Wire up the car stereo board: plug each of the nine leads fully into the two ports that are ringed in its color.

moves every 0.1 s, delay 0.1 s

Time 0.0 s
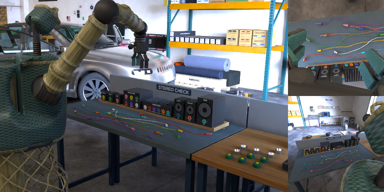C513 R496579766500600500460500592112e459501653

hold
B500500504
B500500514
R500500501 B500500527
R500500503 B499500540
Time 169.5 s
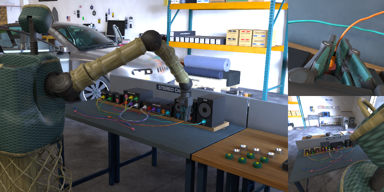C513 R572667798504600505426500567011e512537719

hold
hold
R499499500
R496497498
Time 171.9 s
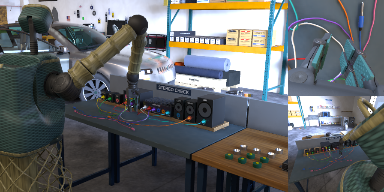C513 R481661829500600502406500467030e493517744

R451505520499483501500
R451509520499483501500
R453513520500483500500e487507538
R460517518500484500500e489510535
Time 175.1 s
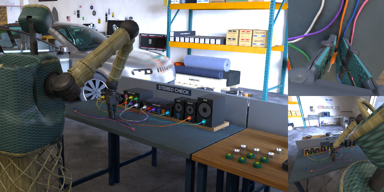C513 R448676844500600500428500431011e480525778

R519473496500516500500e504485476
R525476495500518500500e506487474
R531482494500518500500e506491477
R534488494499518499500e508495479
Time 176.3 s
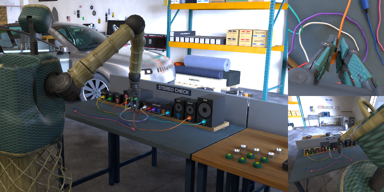C513 R488662836500600500400500504012e489517753

R535500494499518500500e507504492
R535500493499518499500e507504493
R535500493500518499500e506503494
R535500493500518499500e505503495
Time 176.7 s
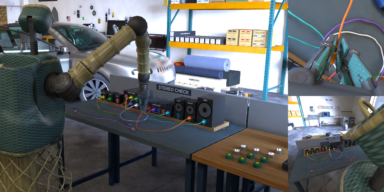C513 R504662833500600499405500531012e492519749

R535501494500518500500e505505496
R535503494500518500500e505506498
R532506495500517499500e506508501
R527510496500515499500e505508504
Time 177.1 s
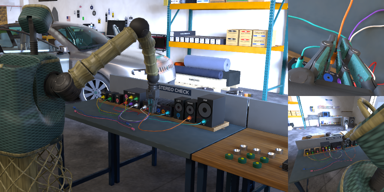C513 R520663830499600500417499556012e495521747

R517511499500511499500
R507510500500507499500
R501505501
hold
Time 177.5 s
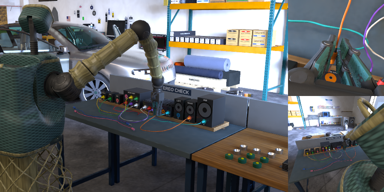C513 R526668829500600500427500568012e497525750

R499499500500500500500
hold
hold
R499498503
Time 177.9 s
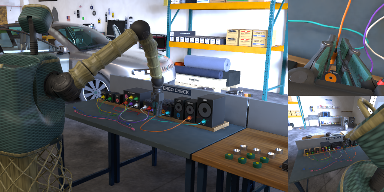C513 R526668829500600500427500568012e497525750

R498497505
R498497505
R498498505500501500500
R498498505
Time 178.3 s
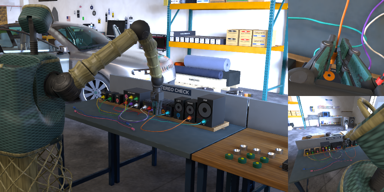C513 R526667831500600500427500568012e496525751

R499498505
R502499504
R503499504
R503500504
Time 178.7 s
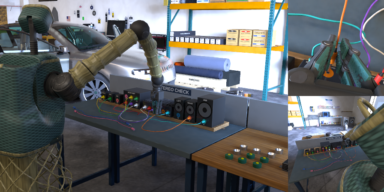C513 R526666833500600500427500569012e496525753

R503500504
R504500504
R504500504
R503500504
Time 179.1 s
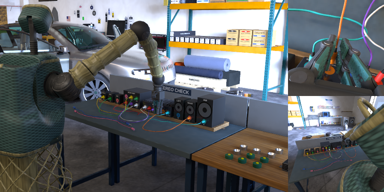C513 R528666835500600500427500569012e496526753

R503500504
R504500505
R505500506
R504500505
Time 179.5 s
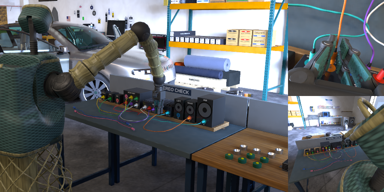C513 R529666837500600500427500568012e497527754

R504500505
R505500506
R506500507
R505500506
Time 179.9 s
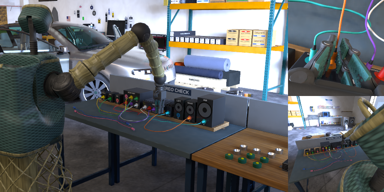C513 R531666838499600499427500568012e497528755

R504500505
R505500506
R506500506
R507501508
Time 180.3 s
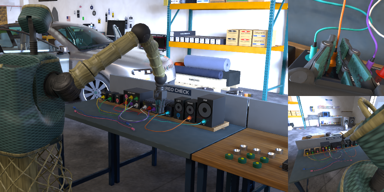C513 R531666839499600499427500569012e497529756

R508501509e503505501
R510501511
R512501512
R501502502501500499500
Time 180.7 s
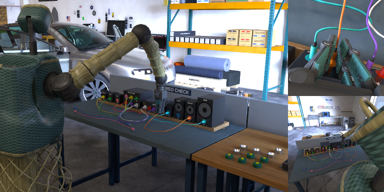C513 R532666839498600498427500568012e498531756

hold
hold
hold
hold
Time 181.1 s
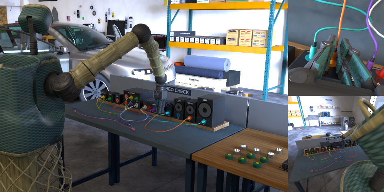C513 R531666839499600498427500568012e498530756

R502501503
R501501502502500499500
R499500501
R498500500
R498500499
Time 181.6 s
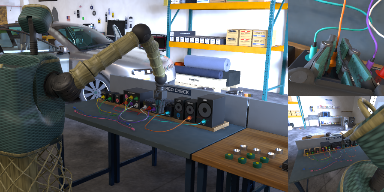C513 R531666839499600499427500568012e498530756

hold
hold
R499499500500500500500
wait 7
R499499500500500500518
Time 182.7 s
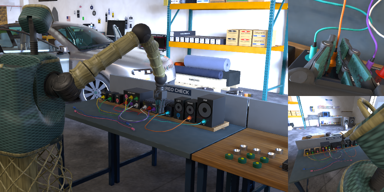C513 R531666839499600499427500568012e498529756

hold
hold
hold
hold
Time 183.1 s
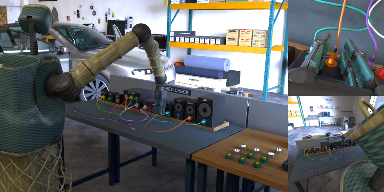C513 R531666839499600499427500568030e498529756

R498498499
R495495497501500499500
R491490494501503499500
R486485492500507500500
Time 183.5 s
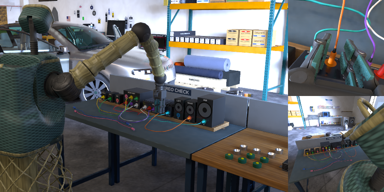C513 R530665838500600500427500569030e497528755

R483483491500512500500
R480485490500517499500
R479488490500519499500
R477491491500519500500
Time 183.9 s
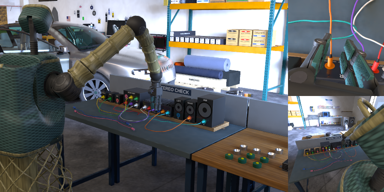C513 R522658834501600501443500582030e490519753

R476494491500519500500e480481504
R476496490500519500500e479482506
R475498491500519500500e476483509
R474500491500519499500e475485512
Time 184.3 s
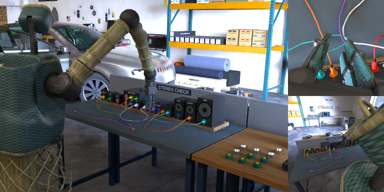C513 R512656830501600501470499595030e481510755

R474502492499519499500
R475502492499519500500
R476504492500519500500
R475504492500519499500
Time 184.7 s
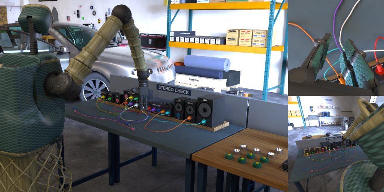C513 R501657826502600500498500600030e469503761

R475505492500519499500
R475505492500519500500
R476506492500519500500
R476508492499518500500
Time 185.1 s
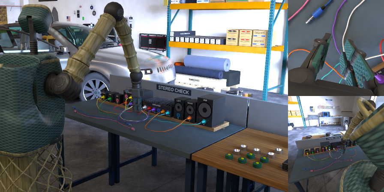C513 R490659822503600500528500596030e458500768

R476509493499518500500
R477510493500519499500e481500515
R477511492500519499500
R478512493499519500500
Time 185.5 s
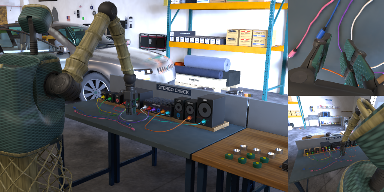C513 R480664819504600498554500584030e448499776

R480514494499518500500
R483516495500517500500
R488513496500514500500
R492509497500509500500
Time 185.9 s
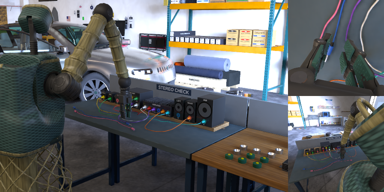C513 R472670817503600497574500567030e441501784

R496504498500504500500
R498501499
hold
hold
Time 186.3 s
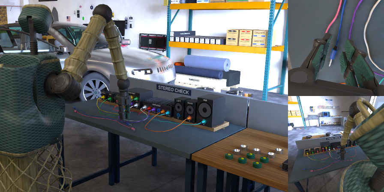C513 R470672816503600496578500562030e440502786

R500503501500500500492
R500507501
R500512501
R501515501
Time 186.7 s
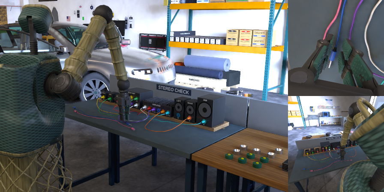C513 R471674816503600496578500562022e440503788

R501513500
R500509500500501500500
R500504500
hold
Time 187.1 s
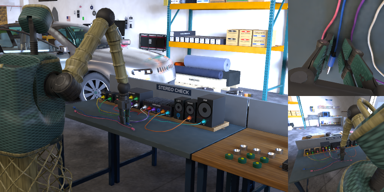C513 R471679816503600496579500562022e443507791

R500501500500500500478
hold
hold
hold
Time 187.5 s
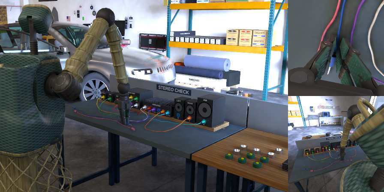C513 R471679816503600496579500562011e443507791

hold
hold
R502497500
R506493499500498500500
R512487498500493500500
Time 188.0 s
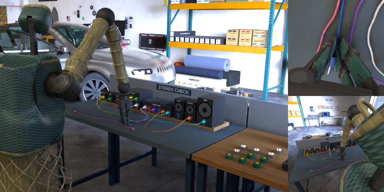C513 R472678816503600496578500562011e443507791

R517483497500488500500
R522483497500484500500
R526486497500482500500
R529489496500481500500
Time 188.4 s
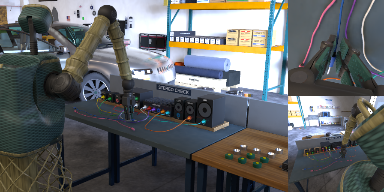C513 R480671815504600497565500576011e447503784

R530491495500481500500e525498477
R530493495500481500500e526500477
R529495496500482499500e525502479
R530496496500482499500e524504480
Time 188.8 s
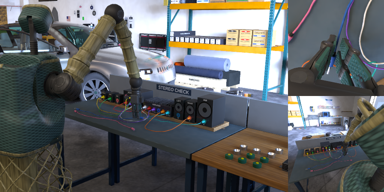C513 R493668813504600498540500592011e458502773

R530496496499481500500e525505479
R530497496500481500500
R530498495500482500500
R531498495500482499500
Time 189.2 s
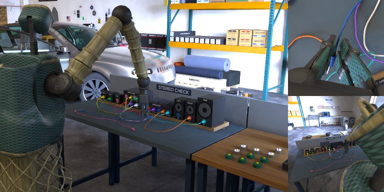C513 R507666811504600499512500599011e469504763

R531498496500481499500
R530497496500481500500
R530497495500482500500
R530498495500482500500
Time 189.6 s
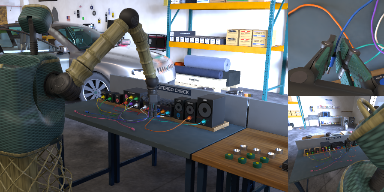C513 R520665809504600501484500599011e481508752

R530498496500481499500e525514472
R530497496500481499500e525515471
R530497496500482500500e523516473
R530499496500482500500
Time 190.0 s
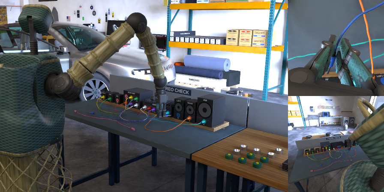C513 R534664807504600502457500590011e492514740

R529500496500481500500
R528502497500482500500
R525505497501484499500
R516507499501488499500
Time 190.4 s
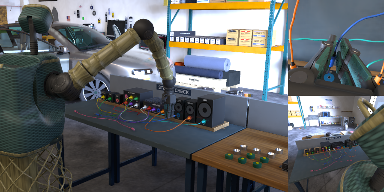C513 R547665805503600503434500575011e501523730

R507507501500493500500
R501504502500497500500
R499500501
hold
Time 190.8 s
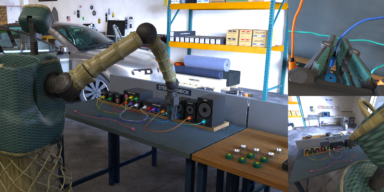C513 R550668806503600504427500568011e505528727

hold
hold
R498499502
R497498504
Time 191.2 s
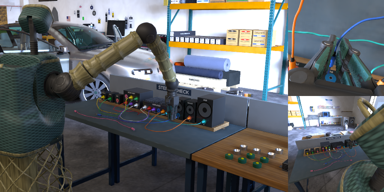C513 R550668806503600504427500568011e505528727

R496498505
R496498505500500499500
R497498505
R500498505
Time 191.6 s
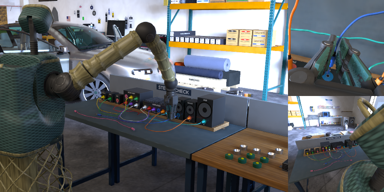C513 R549667808504600504427500568011e504527729

R503499504
R504500504
R503500504
R503499504
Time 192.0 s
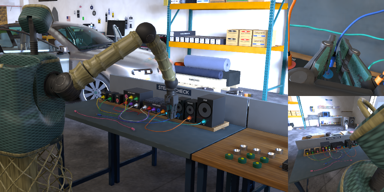C513 R550667809504600504427500568011e504527730

R503499504
R503499504e503505500
R503499504
R504499504
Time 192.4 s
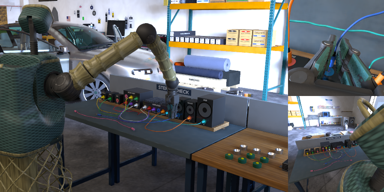C513 R551667811504600504427500568011e505529731

R504500505
R503500504
R503500504501500499500
R504500505
